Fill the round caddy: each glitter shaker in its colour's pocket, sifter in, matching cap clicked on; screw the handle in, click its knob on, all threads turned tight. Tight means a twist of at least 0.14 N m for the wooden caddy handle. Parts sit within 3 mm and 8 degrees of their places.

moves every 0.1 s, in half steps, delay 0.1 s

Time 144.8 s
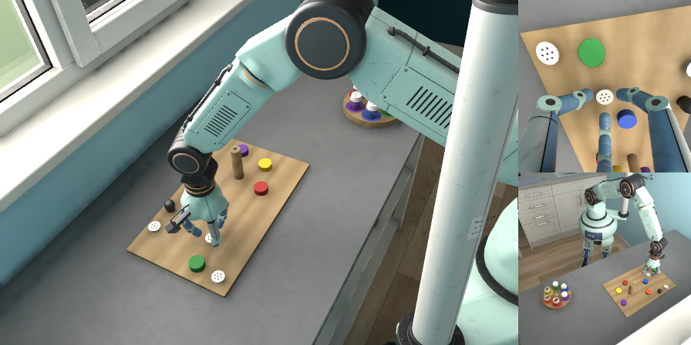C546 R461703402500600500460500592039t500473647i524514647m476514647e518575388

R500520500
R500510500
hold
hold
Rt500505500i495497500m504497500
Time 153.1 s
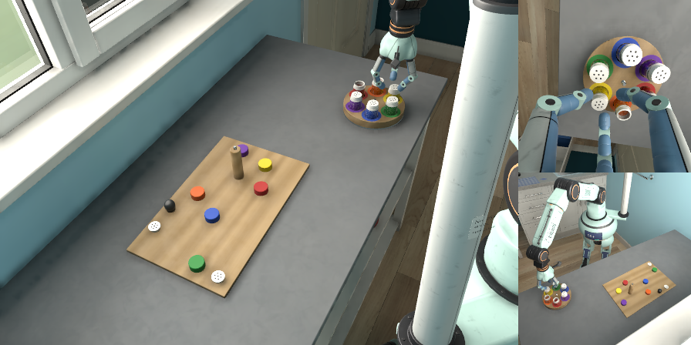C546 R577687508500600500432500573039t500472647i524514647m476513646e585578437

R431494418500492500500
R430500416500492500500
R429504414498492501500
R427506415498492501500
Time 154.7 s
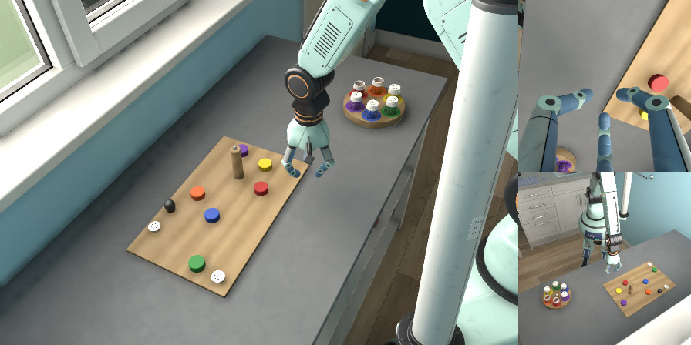C546 R514692435500600500416500555039t500472647i524514647m476513646e551555406

R429510414500492500500
R429510414500492500500
R430510416499492503500
R428510417499494503500
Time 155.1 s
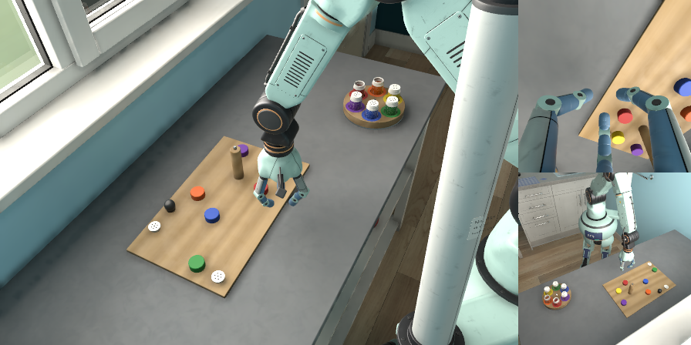C546 R499694416501600501413500550039t500472647i524514647m476513646e540556398

R426510414498492501500
R428508413498492501500
R429508414498492501500
R429508414498492501500
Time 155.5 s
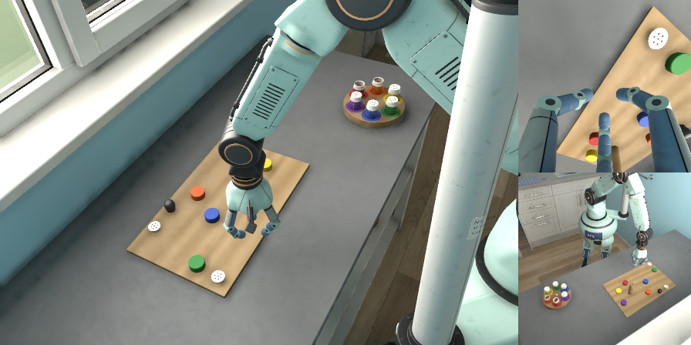C546 R483696398500600501410500545039t500472647i524514647m476513646e530559388

R434510418498492501500
R441508428498494501500
R453506444499496503500
R468504461501496502500
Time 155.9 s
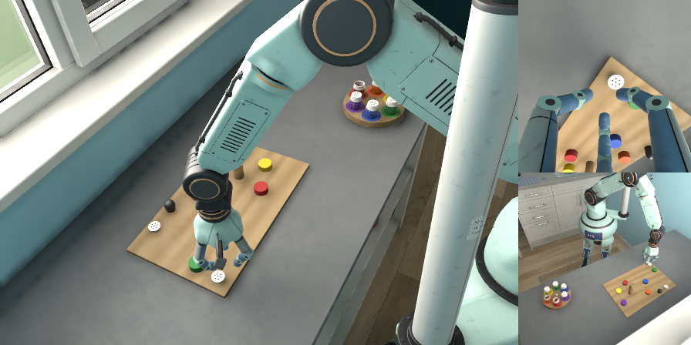C546 R469697381500600500408500540039t500472647i524514647m476513646e522564378

R482502481
hold
R497500499498500501500
R500500500
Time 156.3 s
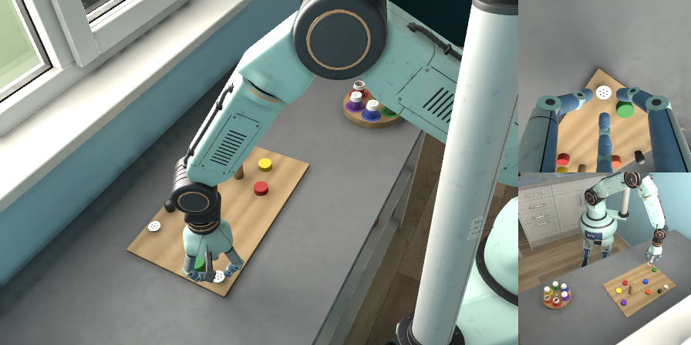C546 R466698377500600501408500539039t500472647i524514647m476513646e519566375

hold
R501506502
R502516503
R502526503
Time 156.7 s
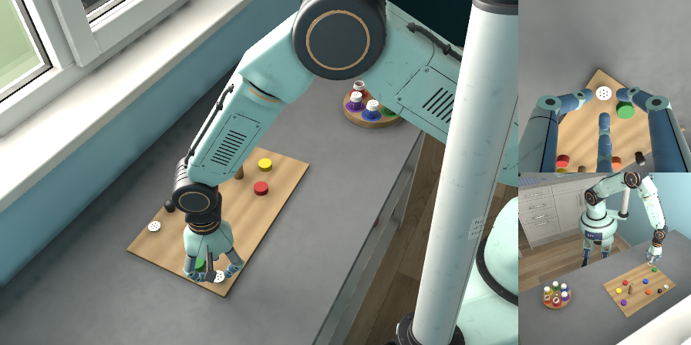C546 R466700377500600500408500539039t500472647i524514647m476513646e519567375

R501534502
R502534499
R502526499
R500514500
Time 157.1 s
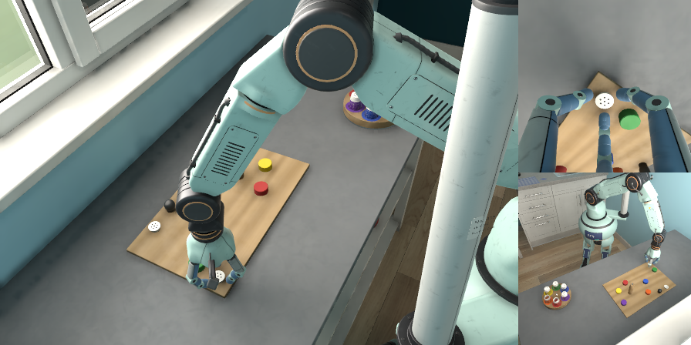C546 R466706377500600500408500539039t500472647i524514647m476513646e516571376

hold
hold
Rt500505500i495498500m504498500
hold
hold
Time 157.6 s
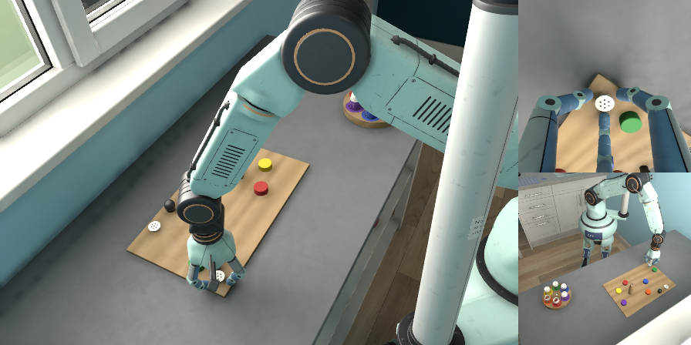C546 R466707377500600500408500539038t500473647i524513647m477513646e516572376

Rt500505500i495497500m504498500
Rt500505500i496497500m504498500
Rt500505500i496497500
Rt500501500i499499500m501499500
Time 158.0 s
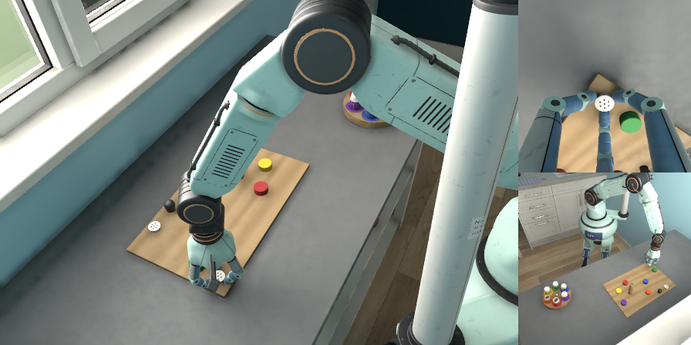C546 R466707377500600500408500539027t500479647i518511647m481511646e516572376

Rt500503498i495497497m504498498
R501500502t500504498i493496497m506497498
R501488502t500505498m506497497
R506476506
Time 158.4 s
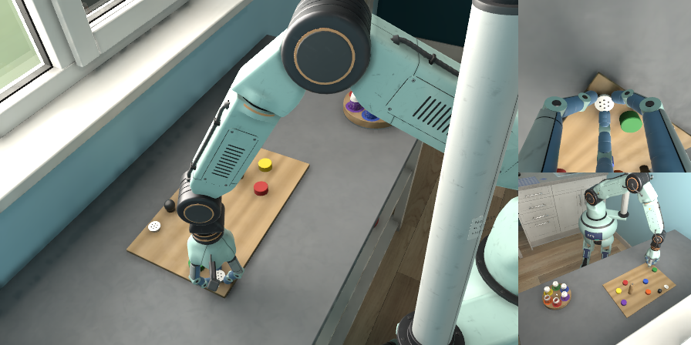C546 R466706378500600500408500539025t500480646i517510647m482510646e516571376

R522472529500496500500
R540476556500494500500
R554478575500492500500
R560482583499490498500
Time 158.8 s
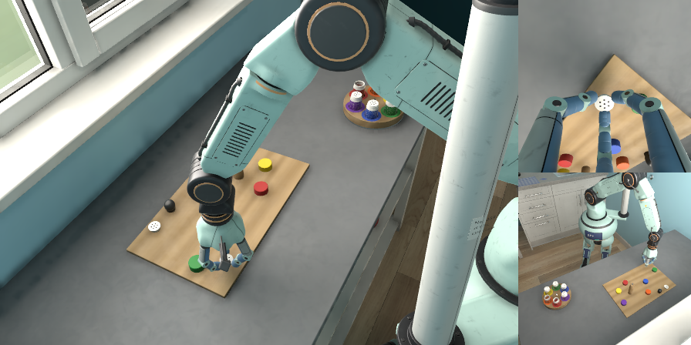C546 R472701386499600500407499536024t500480646i517510647m482510646e520567379

R562486586501490497500
R560488586502490499500
R560488586502490499500
R562488586502490499500
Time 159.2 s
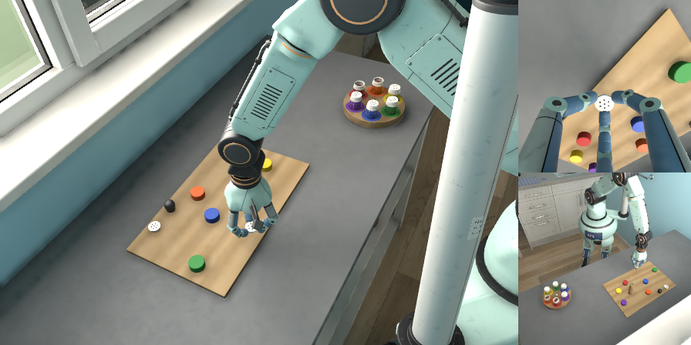C546 R486698405500600500404500528024t500480646i517510647m482510646e529561390

R561488585500490500500
R562488586500490500500
R562490586502490499500
R561490585501490497500
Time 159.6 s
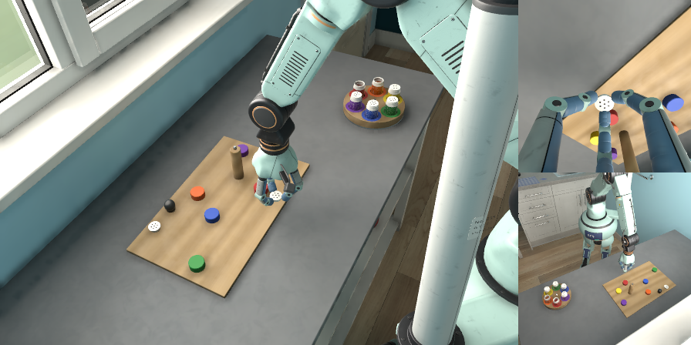C546 R500695423499600500402499521024t500480646i517510647m482510646e539558400

R559490584501490497500
R561490587502490499500
R562490586502490499500
R562490586502490499500
